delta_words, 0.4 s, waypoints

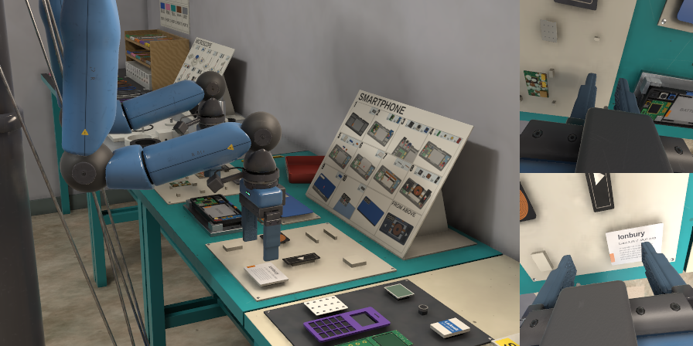R 0 532 1203, -1 100 1, 41 1 -91, 88. L -121 530 1640, 0 100 -2, 41 -2 -91, 27. Base. Camera 585, 0 31 95, 100 0 0

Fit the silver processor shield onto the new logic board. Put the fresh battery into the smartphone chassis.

R right 10 down 12 near 41 tipnear 1 L right 9 down 10 away 87 tipaway 1 B500500500
